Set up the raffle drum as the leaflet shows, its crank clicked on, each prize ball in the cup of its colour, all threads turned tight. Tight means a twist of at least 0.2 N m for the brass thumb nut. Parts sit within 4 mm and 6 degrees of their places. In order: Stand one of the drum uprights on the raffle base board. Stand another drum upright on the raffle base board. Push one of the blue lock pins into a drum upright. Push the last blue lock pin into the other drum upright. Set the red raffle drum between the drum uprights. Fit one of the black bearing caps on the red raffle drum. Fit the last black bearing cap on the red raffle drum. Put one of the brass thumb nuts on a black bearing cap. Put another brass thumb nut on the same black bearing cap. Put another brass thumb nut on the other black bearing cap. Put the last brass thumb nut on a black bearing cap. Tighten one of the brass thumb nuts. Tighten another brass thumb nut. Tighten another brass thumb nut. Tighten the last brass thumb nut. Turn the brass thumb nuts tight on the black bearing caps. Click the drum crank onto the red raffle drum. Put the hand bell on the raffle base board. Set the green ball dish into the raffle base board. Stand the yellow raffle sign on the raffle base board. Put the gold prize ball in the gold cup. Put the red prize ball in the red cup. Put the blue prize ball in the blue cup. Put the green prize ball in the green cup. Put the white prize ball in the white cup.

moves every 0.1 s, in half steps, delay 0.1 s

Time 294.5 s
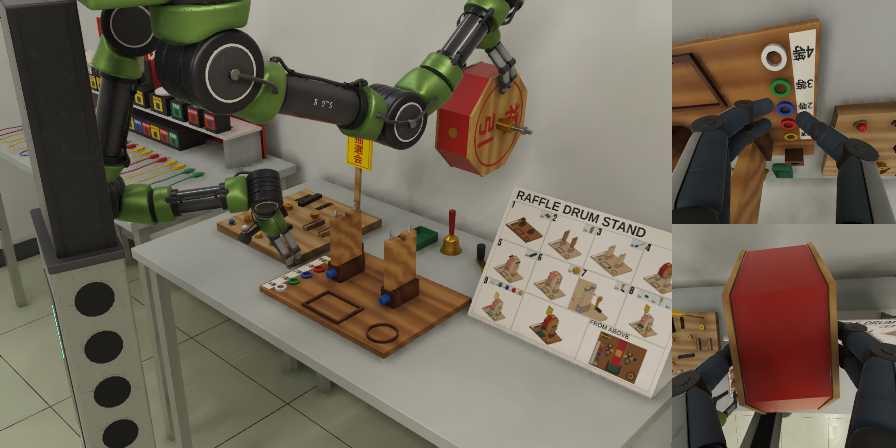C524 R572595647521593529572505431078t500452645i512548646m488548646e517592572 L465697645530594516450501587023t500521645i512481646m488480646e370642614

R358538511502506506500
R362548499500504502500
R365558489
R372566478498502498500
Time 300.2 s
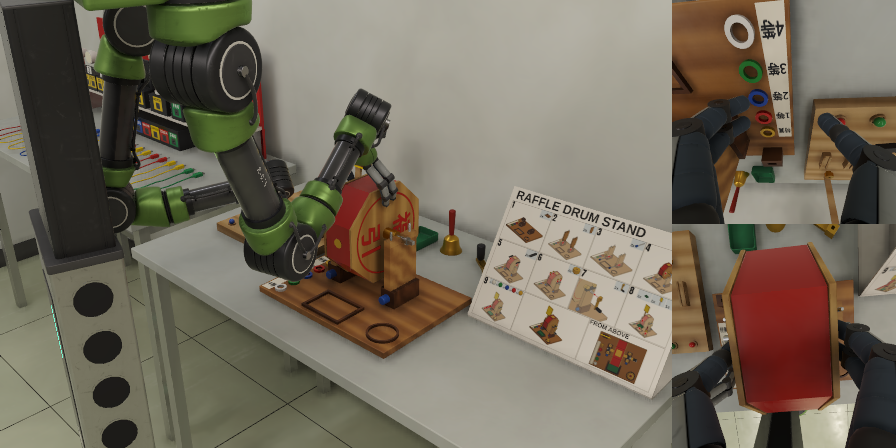C524 R514653637526594523569499428084t500449644i512551646m488551646e470640547 L465697658523596516442500581077t500548646i512454647m488454647e378644610

R491474491t500489500i500509500m500509500 L493498631493474518500
R483446485t500492501i500506500m500506500 L489498631491476517500
R476414475t500497501 L485496631491478515500
R476398466500502500500 L480494630489478515500
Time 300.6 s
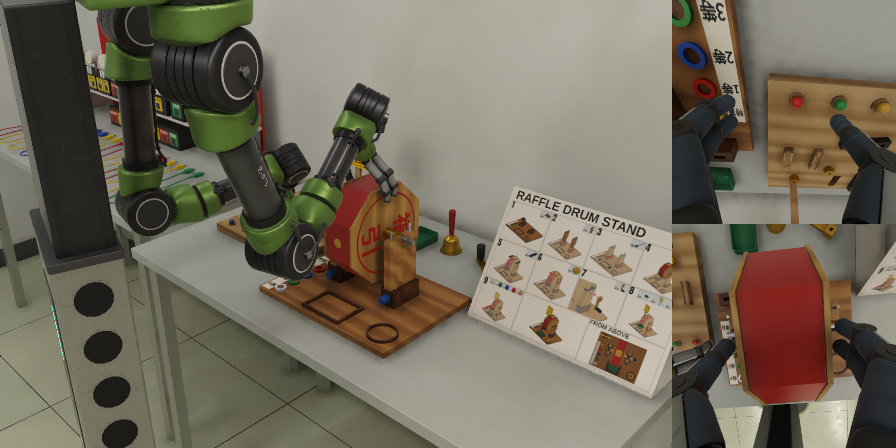C524 R512648636526594523569499428102t500439645i512558647m488558647e470640547 L463697680511599513431498573096t500557645i512444647m488444647e395647612

R502416438502512500500 L478494630489478513500
R534450408502522502500 L476492628489478511500
R561484386504528502500 L476492622491480509500
R570504377504530502500 L475490612490482507500
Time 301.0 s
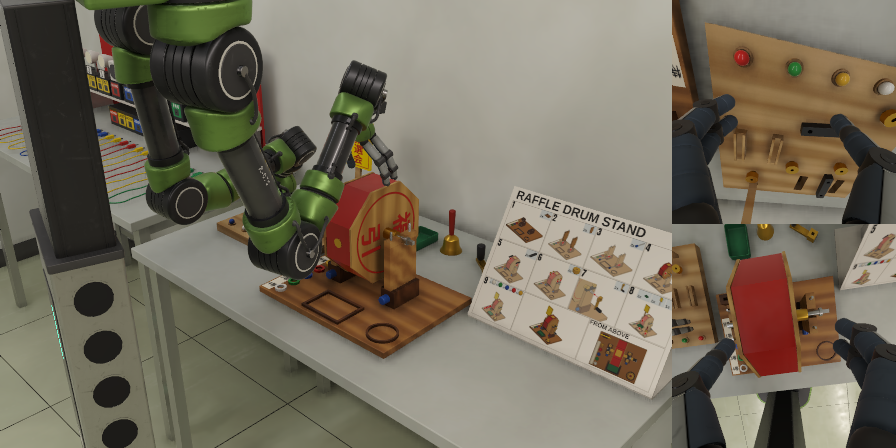C524 R514636625527594522564500423101t500440645i512558647m488558647e472640547 L459697702503600506423498564096t500557645i512444647m488444647e409647623

R570518375502532500500 L476490596492484505500
R568528375500532500500 L479492580494486502500
R566536377498534500500 L482494561496490500500
R566542379498534500500 L487494545496492500500
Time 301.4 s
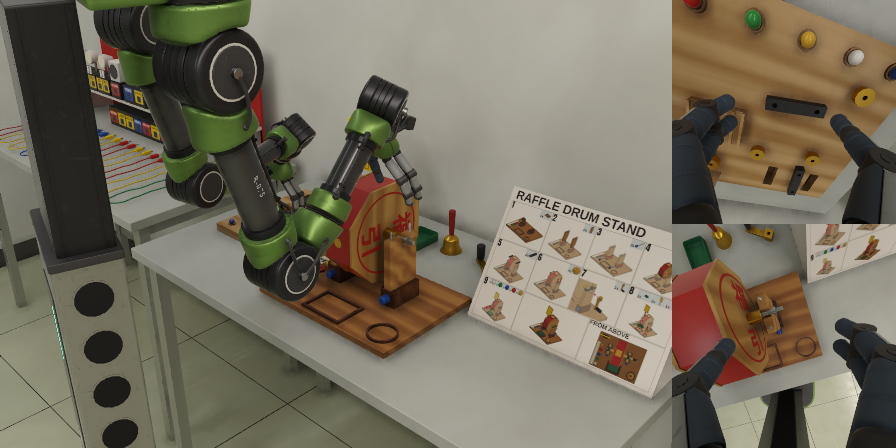C524 R526639605530593519549502413101t500440645i512558647m488558647e471643536 L455696717500600501418499557096t500557645i512444647m488444647e418644636

R564548382496534498500 L492494527
R565552384496534498500
R561554388498532498500 L498498502
R557552392498532496500
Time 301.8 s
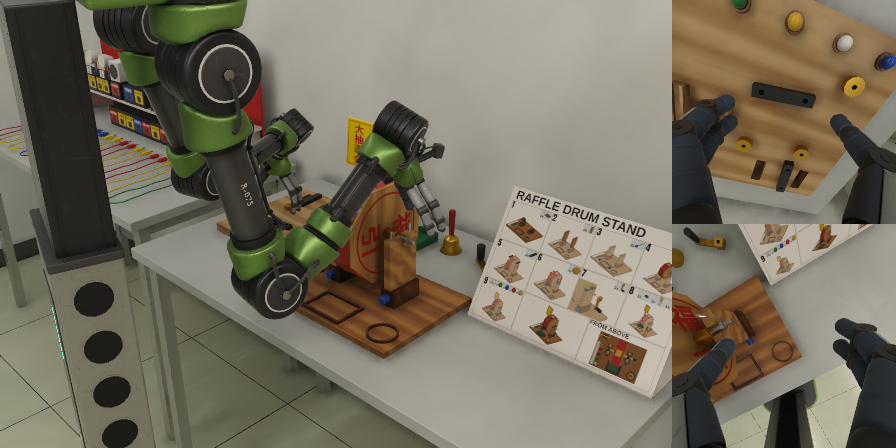C524 R537647586533594511531500405101t500440645i512558647m488558647e466646527 L454695722500600500416500554096t500557645i512444647m488444647e420642641

R550546405498528496500
R543538419498524496500
R532530438500518496500
R525522454500514498500
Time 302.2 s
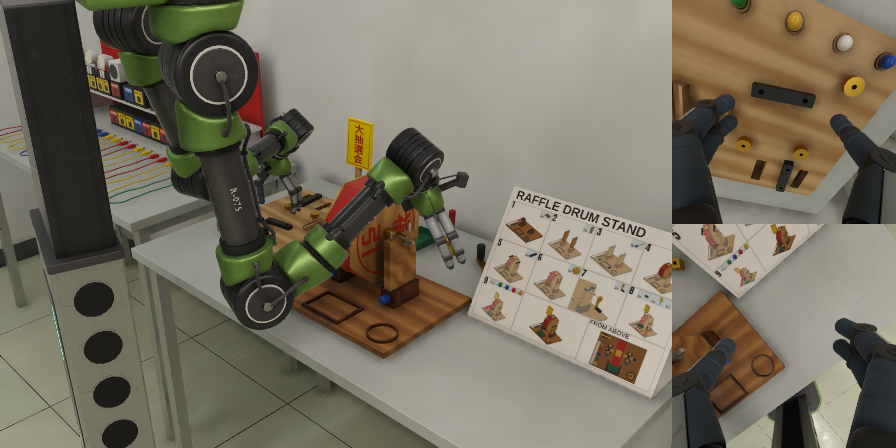C524 R546654571536593505516500401101t500440645i512558647m488558647e461647522 L454695722500600500416500554096t500557645i512444647m488444647e420642641

R514514473
hold
hold
hold
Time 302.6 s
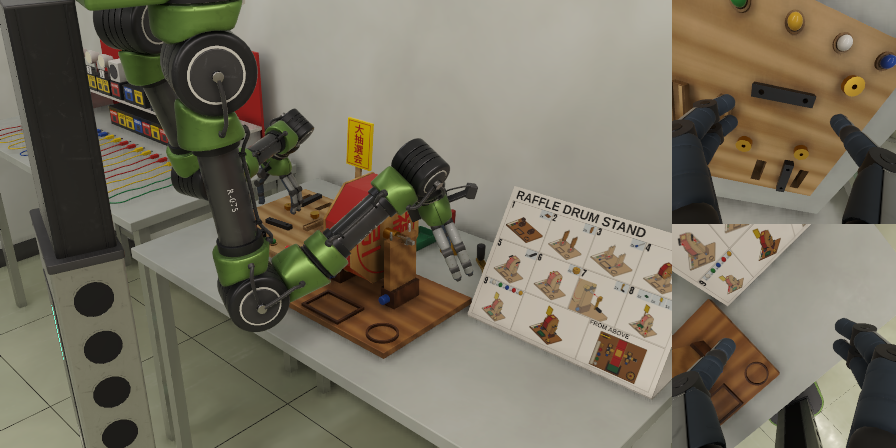C524 R549657566536593504511499401101t500440645i512558647m488558647e460647520 L454695722500600500416500554096t500557645i512444647m488444647e420642641

R498498498
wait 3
L500498496
hold
hold
L500498498
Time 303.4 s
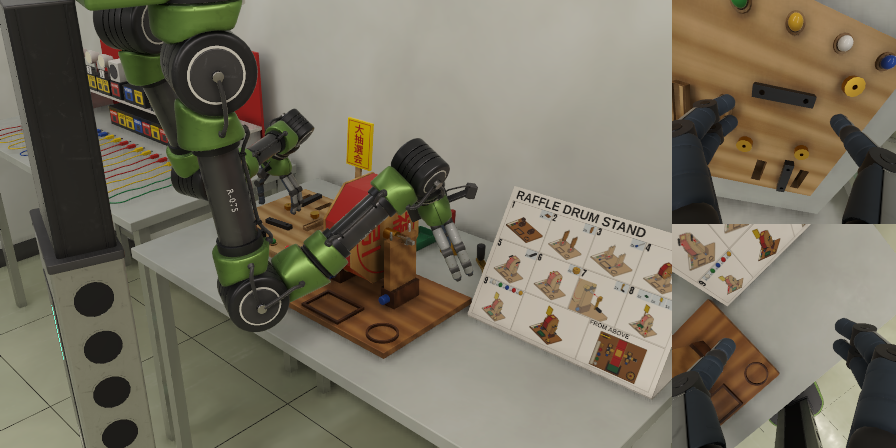C524 R549657566536593504511499401101t500440645i512558647m488558647e460647520 L454695722500600500416500554096t500557645i512444647m488444647e420642641

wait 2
L498506496500510500500
L494516494500520500500
L491530491500530500500
L489538489500534500500
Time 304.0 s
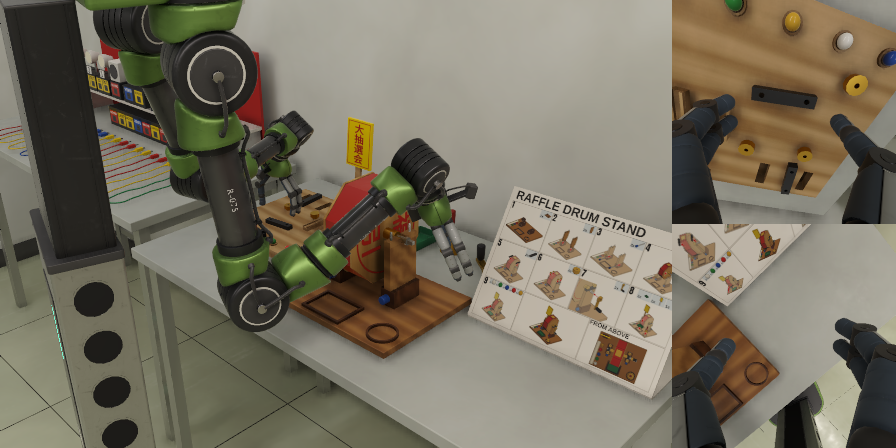C524 R549657566536593504511499401101t500440645i512558647m488558647e460647520 L454697722500600500420500560096t500557645i512444647m488444647e419643640

L491542489500528500500
L493544490500520500500
L496540494502512500500
L498532498
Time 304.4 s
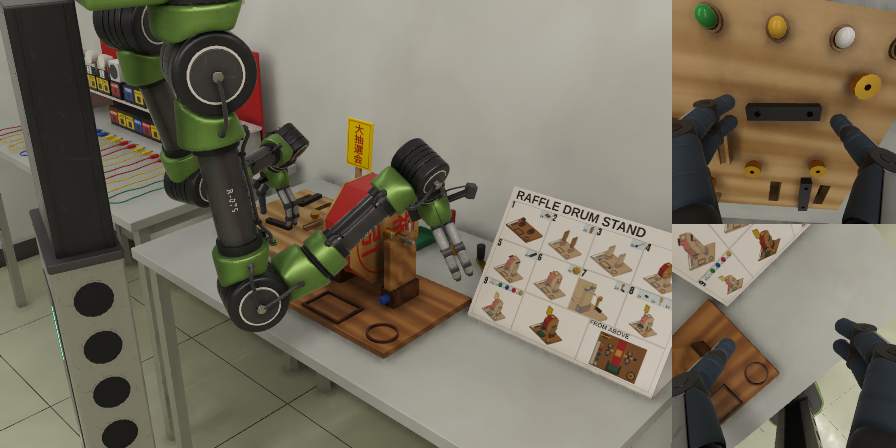C524 R549657566536593504511499401101t500440645i512558647m488558647e460647520 L453704720500600500430500571096t500557645i512444647m488444647e417644637

L498520498
hold
hold
hold
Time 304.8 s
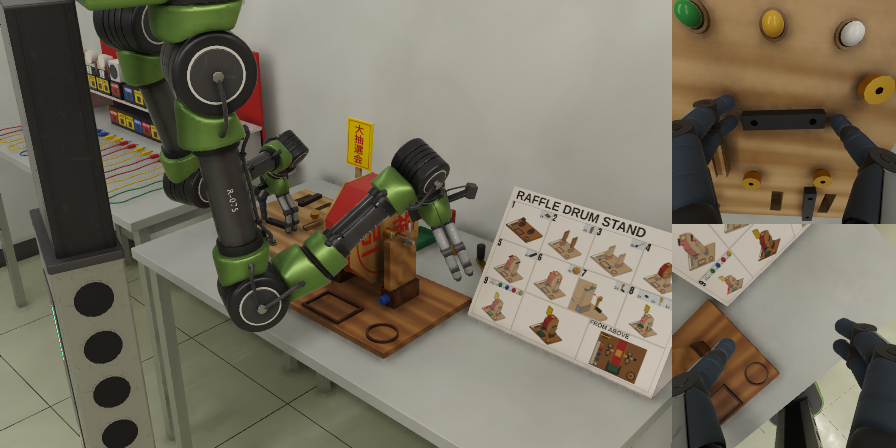C524 R549657566536593504511499401101t500440645i512558647m488558647e460647520 L453708720500600500431500572096t500557645i512444647m488444647e416644636

Lt500495500i500504500m500503500
Lt500489500i500511500m500511500
Lt500487501i500510501m500509501
Lt500469497i500524499m500524499
Lt500455487i500535494m500537494
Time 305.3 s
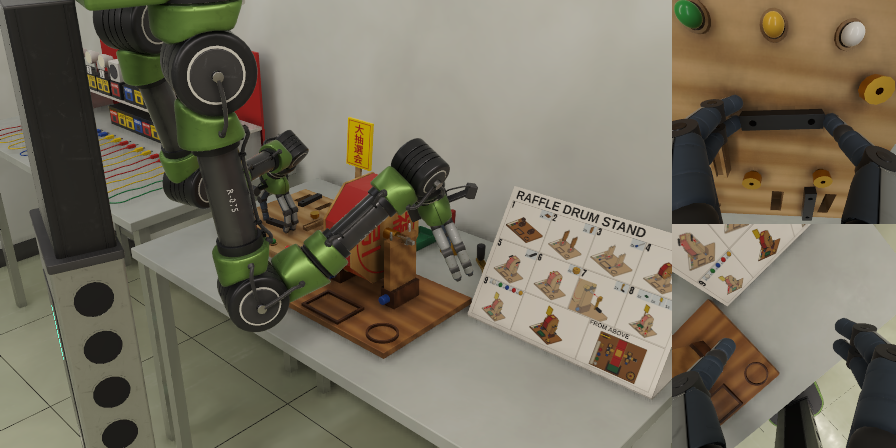C524 R549657566536593504511499401101t500440645i512558647m488558647e460647520 L453707720500600500431500572080t500548646i512452647m488449647e416644636

Lt500459488i500530495m500540493
Lt500465490i500520495
L500496498t500476495i500503500m500542496
L500484498t500483497i500493502m500538498
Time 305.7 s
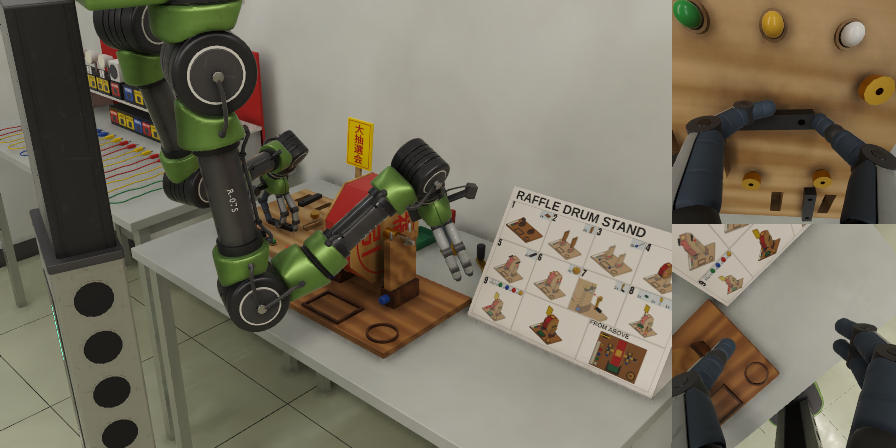C524 R549657566536593504511499401101t500440645i512558647m488558647e460647520 L453708720500600500431500572056t500536644i512485642m488441645e416644636

L500468498t500490499i500487503m500532499
L502448494500502500500t500495500i500484503m500526500
L509430487498506500500t500497501i500486503m500523501
L524412474498516498500t500496501i500489502m500519501
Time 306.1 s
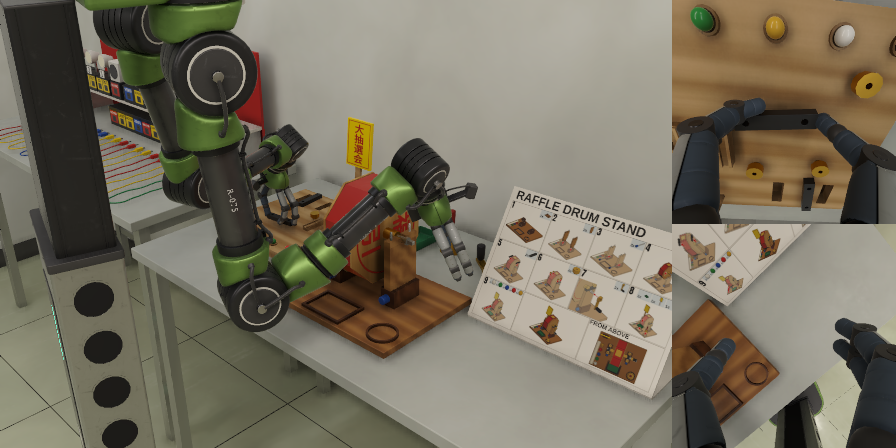C524 R549657566536593504511499401101t500440645i512558647m488558647e460647520 L453702720500600500431499573066t500541645i512471645m488444646e416644636

L541398459498526498500t500496500m500517500
L554392444498534498500i500496500m500515500
L564390432498540500500t500495500i500497500m500514500
L567394425498544498500i500497500m500512500
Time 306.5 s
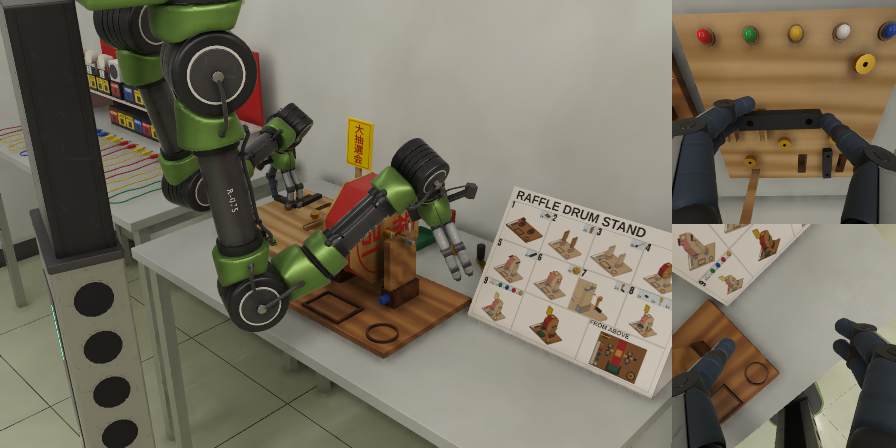C524 R549657566536593503511499401101t500440645i512558647m488558647e460647520 L460686713500600499443501582073t500545646i512463647m488448646e416645633

L569398421500548498500t500495500
L569400417500548498500
L571402415500548498500i500499500
L572404413500548496500
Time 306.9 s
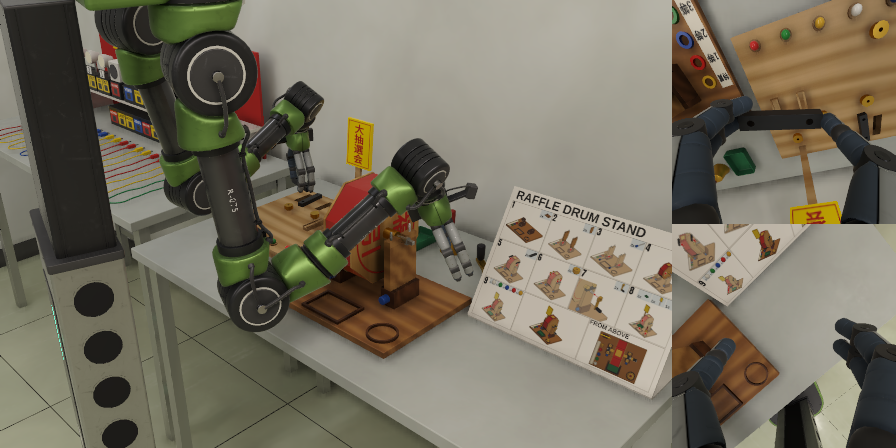C524 R549657566536593503511499401101t500440645i512558647m488558647e460647520 L472669700501600500467501594075t500546646i512461647m488448646e417645630

L572408411502548496500
L572412409502548494500
L574416407502546494500
L576422403499544492500t500494500
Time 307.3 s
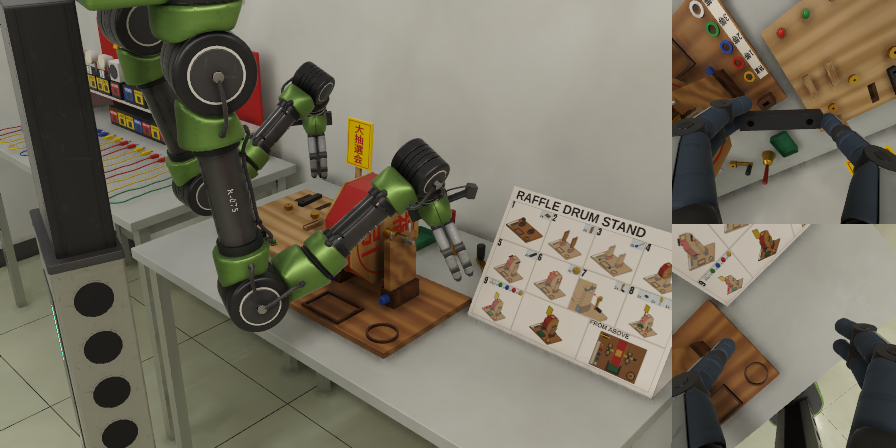C524 R549657566536593503511499401101t500440645i512558647m488558647e460647520 L484654686503600500494500600075t500546646i512460647m488448646e422645629

L578426401499544492500
L580434399499542492500
L581438396499540492500
L583448392498538494500
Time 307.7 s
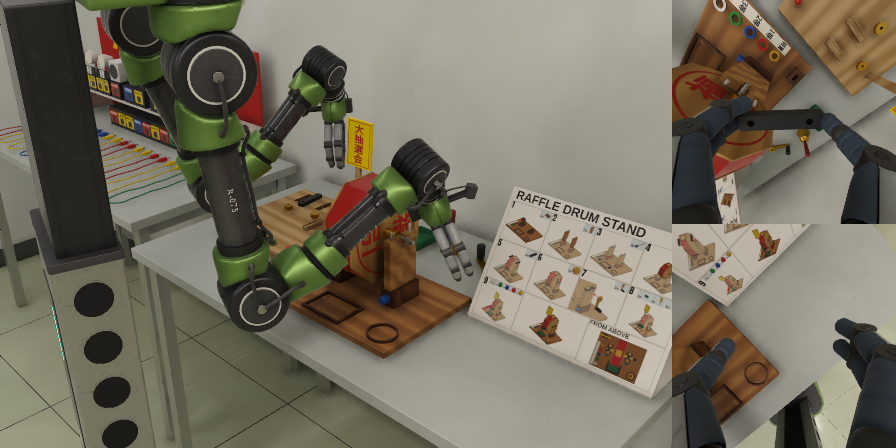C524 R549657566536593504511499401101t500440645i512558647m488558647e460647520 L498642670507600500518499598075t500546646i512460647m488448646e429643628

L585454390498538494500
L585464386496538494500
L583474384496538496500
L578486381498538498500
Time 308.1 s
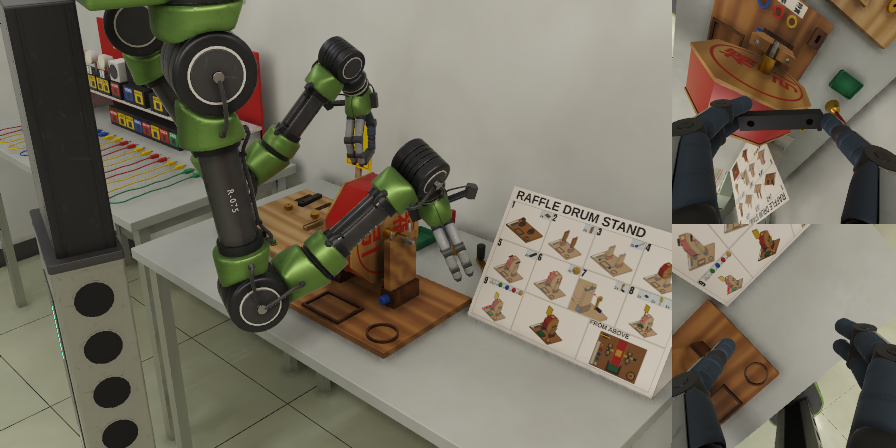C524 R549657566536593504511499401101t500440645i512558647m488558647e460647520 L513635652509600497539499592075t500546646i512460647m488448646e439640625

L576500379498540500500
L568520381500542502500
L557542390502544506500
L538566413505546508500
